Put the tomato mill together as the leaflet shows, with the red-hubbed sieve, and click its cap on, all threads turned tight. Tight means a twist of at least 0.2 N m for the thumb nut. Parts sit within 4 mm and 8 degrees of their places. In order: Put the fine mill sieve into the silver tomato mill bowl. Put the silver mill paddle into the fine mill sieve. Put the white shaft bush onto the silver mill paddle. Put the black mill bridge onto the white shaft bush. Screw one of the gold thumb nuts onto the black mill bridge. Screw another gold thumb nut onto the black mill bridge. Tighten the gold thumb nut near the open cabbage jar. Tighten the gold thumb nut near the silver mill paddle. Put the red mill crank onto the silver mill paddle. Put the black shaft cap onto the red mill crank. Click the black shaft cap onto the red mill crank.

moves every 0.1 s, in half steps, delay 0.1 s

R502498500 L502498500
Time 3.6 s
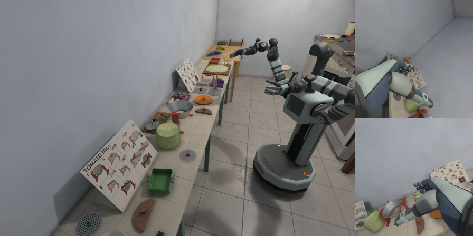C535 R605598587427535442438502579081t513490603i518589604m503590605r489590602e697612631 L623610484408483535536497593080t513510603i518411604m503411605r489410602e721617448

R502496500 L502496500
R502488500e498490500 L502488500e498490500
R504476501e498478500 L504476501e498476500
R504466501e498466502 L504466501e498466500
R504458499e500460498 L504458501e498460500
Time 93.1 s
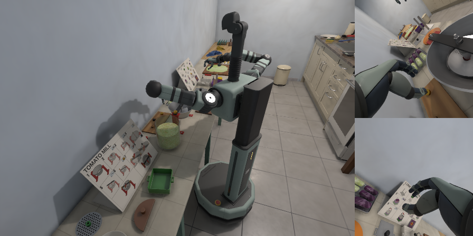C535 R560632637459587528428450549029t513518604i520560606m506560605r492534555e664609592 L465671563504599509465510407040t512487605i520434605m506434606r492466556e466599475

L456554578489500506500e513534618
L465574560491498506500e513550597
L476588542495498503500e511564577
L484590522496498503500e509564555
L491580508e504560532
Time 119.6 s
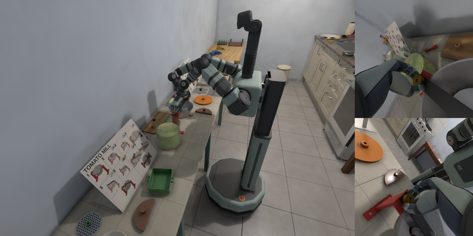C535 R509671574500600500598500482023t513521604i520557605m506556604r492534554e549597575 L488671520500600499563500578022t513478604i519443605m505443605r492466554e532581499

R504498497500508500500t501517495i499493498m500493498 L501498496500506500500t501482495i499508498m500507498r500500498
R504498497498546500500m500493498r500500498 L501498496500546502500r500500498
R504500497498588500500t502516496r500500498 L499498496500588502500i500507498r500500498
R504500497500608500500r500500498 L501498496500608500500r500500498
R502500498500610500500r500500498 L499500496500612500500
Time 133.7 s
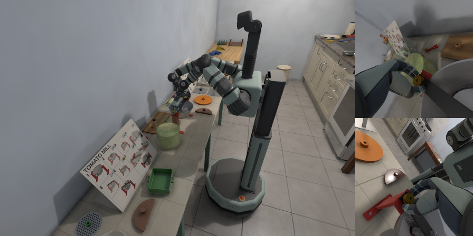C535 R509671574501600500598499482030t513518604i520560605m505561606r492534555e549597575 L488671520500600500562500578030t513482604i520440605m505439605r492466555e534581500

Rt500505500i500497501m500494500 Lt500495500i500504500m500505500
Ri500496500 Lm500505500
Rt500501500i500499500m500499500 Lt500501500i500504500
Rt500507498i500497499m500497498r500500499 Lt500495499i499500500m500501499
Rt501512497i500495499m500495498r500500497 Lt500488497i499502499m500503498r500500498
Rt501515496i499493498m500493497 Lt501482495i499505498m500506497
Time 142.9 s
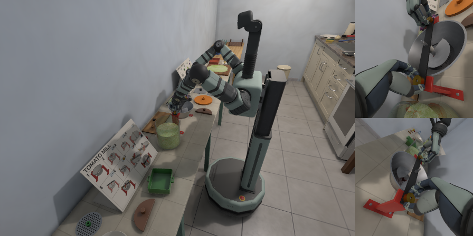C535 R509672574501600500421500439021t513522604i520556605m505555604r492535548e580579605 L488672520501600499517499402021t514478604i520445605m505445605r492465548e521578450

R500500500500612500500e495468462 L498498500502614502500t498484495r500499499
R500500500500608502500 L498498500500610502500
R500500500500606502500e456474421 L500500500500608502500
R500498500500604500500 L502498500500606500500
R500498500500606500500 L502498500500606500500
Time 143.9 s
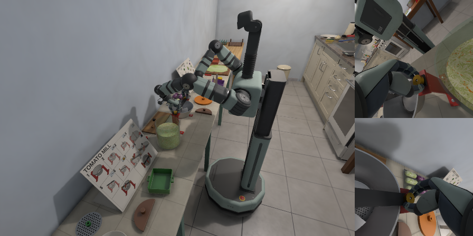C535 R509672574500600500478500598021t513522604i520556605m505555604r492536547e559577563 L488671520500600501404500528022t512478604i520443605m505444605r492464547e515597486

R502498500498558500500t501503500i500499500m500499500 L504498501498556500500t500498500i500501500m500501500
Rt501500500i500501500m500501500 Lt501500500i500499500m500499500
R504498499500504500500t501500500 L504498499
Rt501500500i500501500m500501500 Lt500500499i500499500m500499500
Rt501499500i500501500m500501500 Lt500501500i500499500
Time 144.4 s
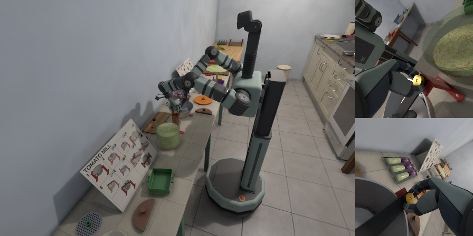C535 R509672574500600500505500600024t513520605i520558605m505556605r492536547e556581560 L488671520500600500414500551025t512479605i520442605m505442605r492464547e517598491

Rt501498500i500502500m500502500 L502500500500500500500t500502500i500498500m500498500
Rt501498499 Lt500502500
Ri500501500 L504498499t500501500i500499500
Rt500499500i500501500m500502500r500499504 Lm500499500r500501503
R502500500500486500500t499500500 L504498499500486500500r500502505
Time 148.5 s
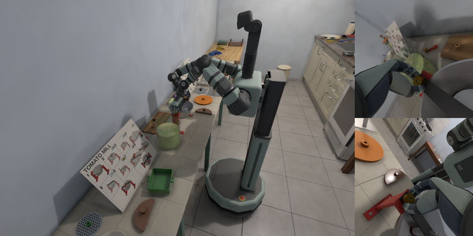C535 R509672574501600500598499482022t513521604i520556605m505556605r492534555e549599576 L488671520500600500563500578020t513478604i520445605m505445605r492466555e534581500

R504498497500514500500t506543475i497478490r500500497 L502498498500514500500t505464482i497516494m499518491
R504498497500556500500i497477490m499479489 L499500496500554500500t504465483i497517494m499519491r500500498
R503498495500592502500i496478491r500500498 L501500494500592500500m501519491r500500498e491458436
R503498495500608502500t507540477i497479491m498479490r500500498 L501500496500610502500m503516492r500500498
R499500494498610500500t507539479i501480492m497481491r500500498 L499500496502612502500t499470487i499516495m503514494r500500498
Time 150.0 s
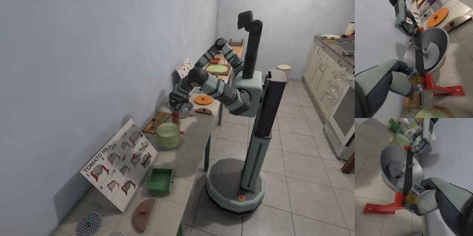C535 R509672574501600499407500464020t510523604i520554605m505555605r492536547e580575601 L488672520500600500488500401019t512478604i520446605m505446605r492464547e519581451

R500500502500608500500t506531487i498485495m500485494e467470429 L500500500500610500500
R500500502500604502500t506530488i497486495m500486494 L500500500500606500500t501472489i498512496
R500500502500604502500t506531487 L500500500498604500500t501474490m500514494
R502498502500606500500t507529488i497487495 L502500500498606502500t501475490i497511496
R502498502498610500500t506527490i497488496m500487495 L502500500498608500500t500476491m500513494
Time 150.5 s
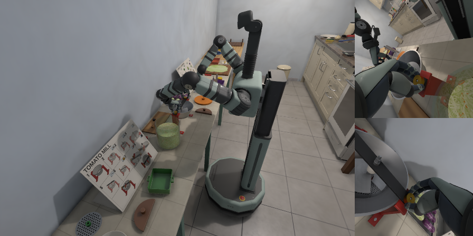C535 R509672574501600500418500557019t510523604i521554605m505555605r491536546e569569576 L488672520500600501410500456019t513477604i521445605m506445606r492464547e513590470

R503498504498612502500t506525490i498489496m500488495 L502500500498610500500t500477492i497511497m499513495
R504498501500614502500t505524491m500489495 L504500499498612500500t500478492
R504498501500614500500t505522493i498490497m499490496 L504500499498612502500
R504498501500586500500t502511497i499495499m500495498 L504500499496586503500t499489497i500506498m500506498
R506498501500538500500t501500500i499500500m500499500 L504498499496540501500t498500500i501500500m501499500
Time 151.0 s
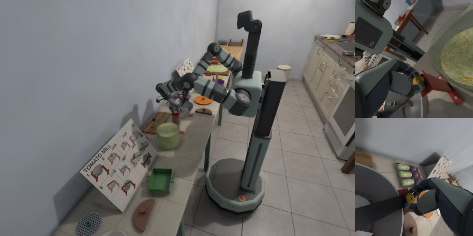C535 R509672574500600500495500600020t510523604i521554605m505556605r491536546e557579558 L488671520501600501410500543019t515477604i519444605m504446605r492464547e517598490

Rt501499500i499501500m500501500 Lt497501500
R506498499500500500500i499501500 Li500500499m501498500
Rt501500500i500501500m500501500 Lt497500500i500499500m501499500
Rt501499500m500502500 Lt498501500i500498500m500498500
Rt501496500i500503500m500504500 Lt498504499i500496500m500496499
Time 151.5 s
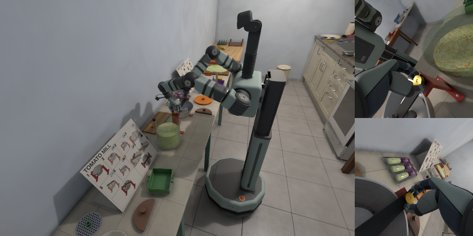C535 R509672574500600500504500600024t510521604i521558606m505557605r491536546e557579558 L488671520501600500414501551025t514480605i520442605m505442606r492464547e517598491

Ri500503499 Li500497500m500496500
Rm500502500 Li500499500m500498500
Rt501499500i499501500r500499504 Lt500501500m500499500r500501504
R500498502500474500500t501500500 L502500500500474500500t500499501r500502505
R500498502500432500500r500499504e525470534 L502498500500432500500r500502506
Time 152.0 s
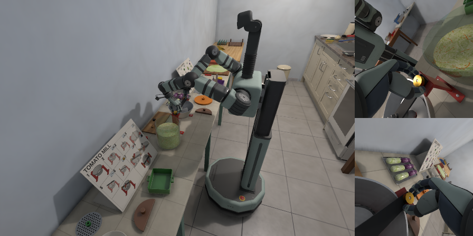C535 R509672574500600500502500600031t511517604i521561605m505561605r491536548e558578559 L488671520500600500413501549031t513483604i520440605m505439605r492465549e516598490

R502498500500406500500t501501500r500499505 L502496500500406500500i500499500r500501505
R502496500500396502500 L504494499500398500500
R502496500500396502500r501499504 L504496499500398500500
R502498500500396500500 L502498500500396500500
R500500502502400500500 L500498500500398500500
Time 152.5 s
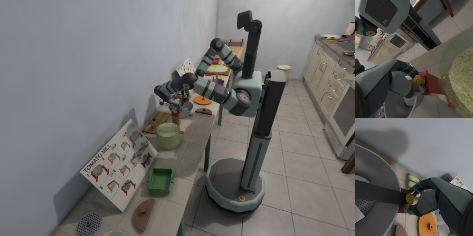C535 R509671574500600500424500565030t512518604i520561605m505561605r491534555e570569576 L488671520500600500407500464030t513482605i520439605m505439605r492466555e514590470

R500500502500400500500e548514617 L500498502502402502500e511468420
R500500500500400500500 L502500502502402502500
R500500500500398502500 L502500500500400500500
R502500500500396502500 L500500500500398500500
R502500500500394502500 L500500500500398500500
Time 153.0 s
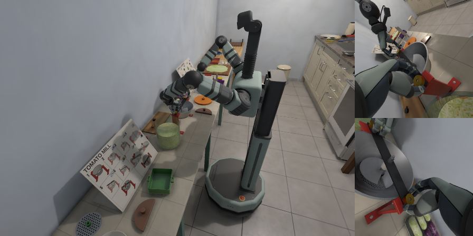C535 R509672574500600499405500469030t512518604i520561605m505561605r492534555e581575602 L488672520500600500483500401030t513482605i520439605m505439605r492466555e518581452

R500500500502418502500 L500500498502420500500
R500500500502458502500 L500498498502460502500
hold
hold
hold
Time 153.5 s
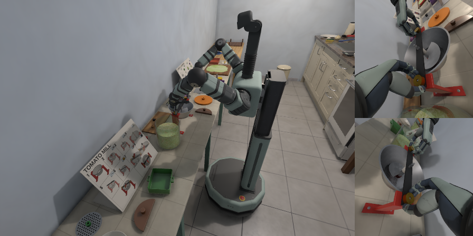C535 R508672574500600500423500436030t512518604i520560605m505561605r492534555e580578605 L488672520500600500520500402030t513482605i520439605m505439605r492466555e521578449

hold
hold
L502500502
hold
L504498501
hold
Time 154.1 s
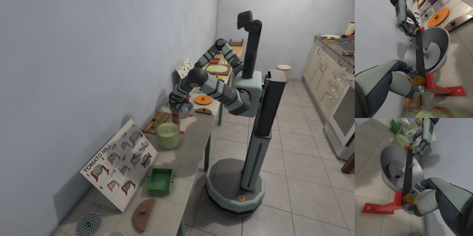C535 R508672574500600500423500436030t512518604i520560605m505561605r492534555e580578605 L488672521500600500519501402030t513482605i520439605m505439605r492466555e521578449

hold
R502498498500468500500 L502498500500468500500
R502496498500436498500 L500498498500434498500
R502496500500422500500 L502498498500422498500
R502498500500422500500 L502498498500422500500e515478544
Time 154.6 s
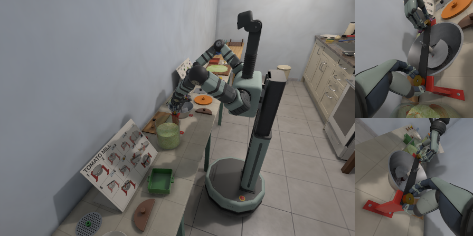C535 R508671574500600500459500409030t512518604i520560605m505561605r492534555e576581604 L488672520500600500560500420030t513482605i520439605m505439605r492466555e524575452

R504500499500422500500 L502498500500422500500
R504500497500428500500 L502500500500428500500
R504500499500456500500 L502500500500454500500
R502500500502484500500
R504498497
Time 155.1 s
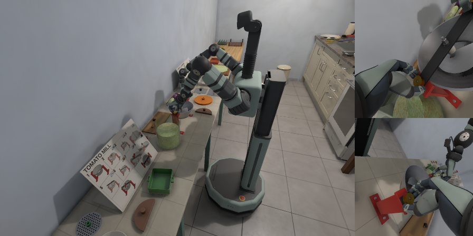C535 R509672574500600500500500400030t512518604i520560605m505561605r492534555e567586600 L488672520500600500588500452030t513482605i520439605m505439605r492466555e528570465

R501496496500500500500
R502498498 L502498498
hold
hold
hold
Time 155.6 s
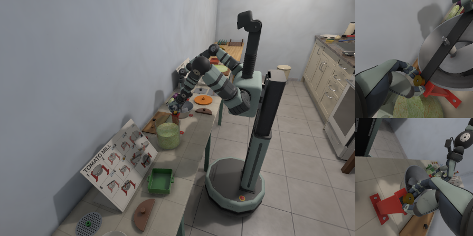C535 R509672574500600499500499400030t512518604i520560605m505561605r492534555e567586600 L488671520500600500588500452030t513482605i520439605m505439605r492466555e528570465

hold
R504498497t500501500i500498500m500498500 L504498499t500498500i500502500m500502500
Rt500504500i500495500m500495500 Lt500495500i500505500m500505500
Ri500495500 Lt500495500
Rt500501500i500495500m500495500 Lt500498500i500505500m500505500
Rt501509499i499497499m500497499 Lt500492498i499502499m500503499
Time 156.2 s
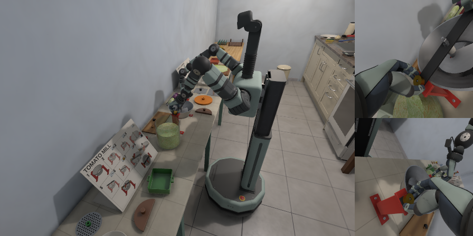C535 R509672574500600500500500400023t512520604i520556606m505555605r492534555e568586600 L488671520500600500588500452023t513480605i520444605m505444606r492466555e528570465

Rt502522493i499490497m500492496r500500498 Lt502478493i498508497m500508496r500500498
Rt504534486i498485494m499486493 Lt504466485i498514495m500514493
Rt504533485i498484494r500500497 Lt504466484i498515495m499515493r500500497
Rt505534484i497482493m499484493 Lt503466484i498517494m499516493
R502498498r500500498 Lr500500498
R502498498500504500500r500500498 L500498498500502502500r500500498
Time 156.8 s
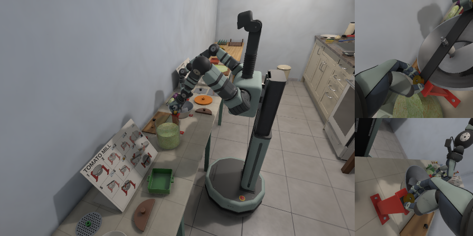C535 R509672574500600499500499400019t512523604i520555605m504554604r492534552e568586600 L489671520500600500588500452019t513477604i519445605m504444605r492466552e528570465

R502498498500520500500r500500498 L500498498500518502500r500500498
R502498498500538500500 L500498498500536500500
R500498498500546500500r500500498 L500498498500546500500r500500498
R500498498500544500500e524492520 L500498498500546502500
R500498498500528502500 L500498500502530502500
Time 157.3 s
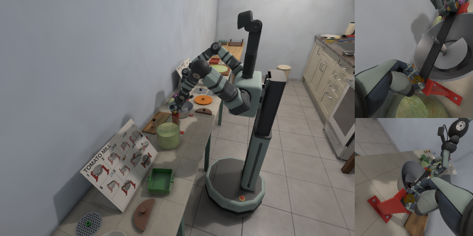C535 R509672574500600499467500406019t508523604i520554605m504555605r492534549e573583603 L488672520499600500567500426018t519476604i519445605m503446604r492466549e525572456

Rt510533484r500501498 Lt496468484r500499499
R502498498500502500500
Lt494468485r500499499
Rt512533484r499501499
R500498498500502500500 L502498500500504500500t492468484r500499499
R500498498500518500500 L502498500500520500500
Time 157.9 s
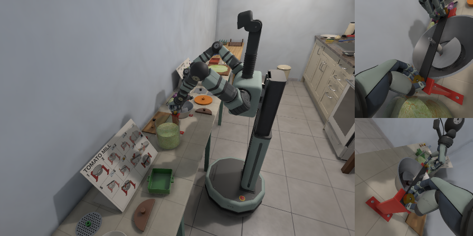C535 R509672574500600499465500406018t508523604i520554605m504554605r492535547e574583604 L488672520499600500566501425018t519476604i519445605m503446604r492465548e525573455

R502498498500534500500 L500498500500534500500
R502498498500528502500 L502498502500526500500
Rt513533484i497482493r500501500 L502498502500512500500t493467485r500499500
R502498498500502500500
hold
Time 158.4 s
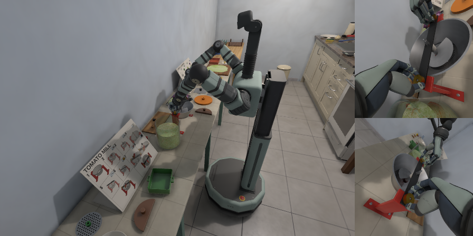C535 R509672574500600500450499414018t507524603i521554605m504554605r491536547e577581605 L488672520499600500552500415018t516477604i519444605m503447604r492464547e523575452

R502498498500504500500 L502498502500504500500
R502498498500520500500t514534484i496482493 L502498502500520500500
R502498498500534500500 L502498502500534500500t494467484m501513494
R502498498500526500500t515534484 L502498502500528500500
hold
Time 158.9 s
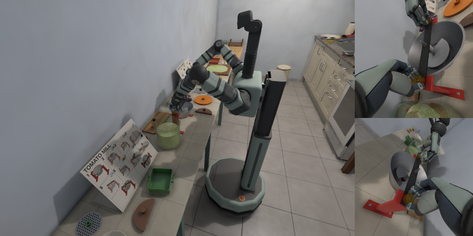C535 R509672574500600500436500423018t507523604i520554605m504553605r491536547e579580605 L488672520499600500538500407019t515477604i519444605m503447604r492464547e522576450

R502498498500504500500t516534483
hold
Lt493467484
R502498498500504500500 L504498501502506500500
R502498498500520500500t517535483 L504498501502522498500
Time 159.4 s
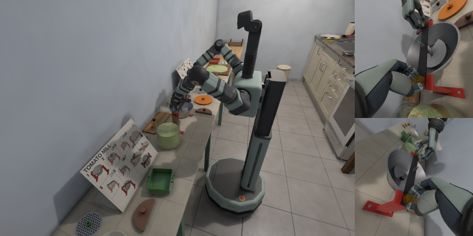C535 R509672574500600500435500424018t508523604i520554605m504553604r491536547e579580605 L488672520499600500537500407019t514477604i519444605m503447604r492464547e522576450

R502498498500534500500 L504498501500536498500
R504498497500528500500 L504498501500528500500t492467484
R504498497
Lt505473488i498522492m501513494
Rt517535482i497480492m501487494 Lt513488496i498517494m500512495
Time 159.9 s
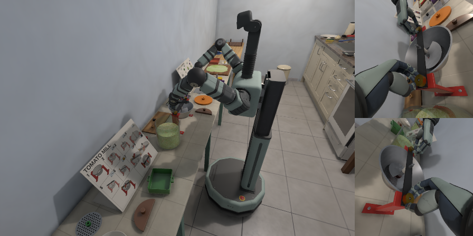C535 R508672575500600500423500436016t511524604i519556605m504549603r491536547e580578605 L487672522499600501520501402000t501454595i520450604m505452603r492464547e521578449

Ri498478491m501491496
Lt513487494i496514494m499513494
Rt511531484i497478491m499493496 Lt512486493i497515494m500515493
Rt506516495i496489497m500497499 Lt511491495i499513495m502513493r500501500
Rt499500500i498500500m500501500 Lt509506503i502503499m502504497r500502503
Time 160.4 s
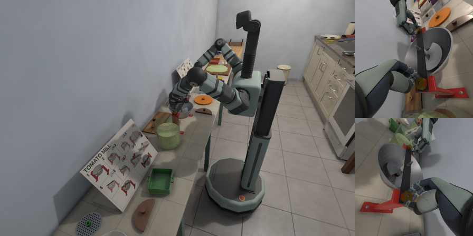C535 R508672576499600500423499437014t514525604i522556605m505547602r491536547e581578605 L488671522499600501519501402000t505453596i516452604m506450605r492464547e521578449

Rt500499500i499500500m501502500 Lt505523508i502492501m499493500r500503506
Rt500499500i499500500 Lt504528508i501488501m499489500r500502506
Ri499501500m500502500 L510502488498500498500t506534508i501487500r500501505
Rt502500500i500502500m500502500 Lt508537507i501493500m499494500r500500503
Rt502496499i500506499m501506500r500500501 L506512489t509535504
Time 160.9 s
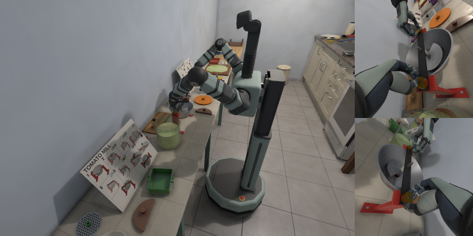C535 R508671575499600500422499437021t512521604i520559606m504551603r491536547e581578605 L488670522499600501519501402016t510468601i520439605m506440605r492467554e522577449

Rt502495499m501509501r500499504 Lt508533503
Rt501496500i500503500m501510502r501498505 Lt508533502i500501500
Rt500499501i500499501m501507502r501498506 Lt507534502
Ri500498500m500502501r500499505 L511514484t509535502
Rt499501500i500498500m500499500 Lt506536501
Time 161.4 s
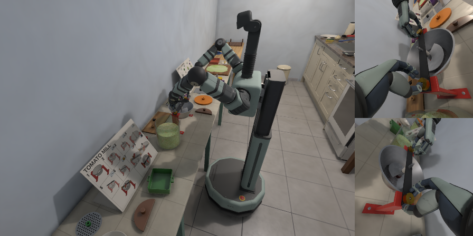C535 R509672574500600499423500436033t514517604i520563606m506562605r492534553e580578605 L487669523498600502519502402022t513474602i520439605m505439605r492466555e522577449

Rt499501500 Lt506537500
Lt508538499
Lt508539498
Lt506540498
Lt505539498
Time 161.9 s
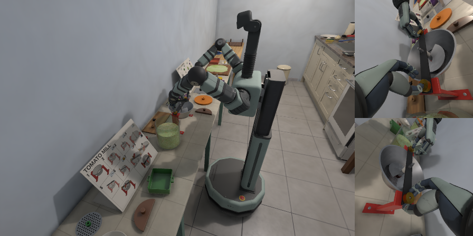C535 R509672575500600499423500436030t513518604i520561606m506561605r491534555e580578605 L487669523498600502519503402024t512476604i520439605m505439605r492466555e522577450

R500496492 Lt505537498
R500496490 Lt505536498
Lt505534498
Lt505533498
Lt504532499
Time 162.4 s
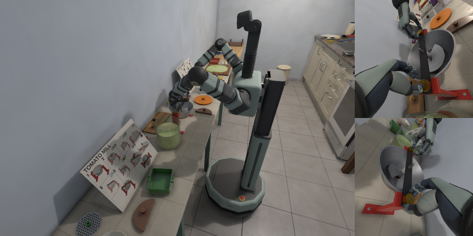C535 R508672574500600500423500436031t513518604i520561606m506561605r491534555e580578604 L487669523498600502519502402023t512475602i520439605m505439605r492466555e522577449

Lt504531500
Lt505529500
Lt504528500
Lt503527500
Lt502521500
Lt501500501
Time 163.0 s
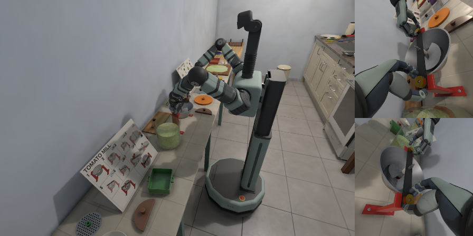C535 R509671573500600500423500436031t512517605i520561606m506561605r491534555e580578604 L489671520500600500519500402046t515498603i520439605m505439605r492466555e521578449

Lt500487502
Lt500486502
hold
Rt500502500 Lt498494500
hold
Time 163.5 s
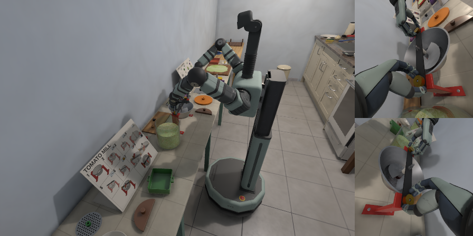C535 R508671573500600500423500436031t512517605i520561606m506561605r491534555e580578605 L488671520500600500519500402031t513483605i520439605m505439605r492466555e521578449

L502498498500486500500
L502498498500454500500e507494503
Rt501502500 L502498500500432498500
L502498498500422498500
L500498498500422500500
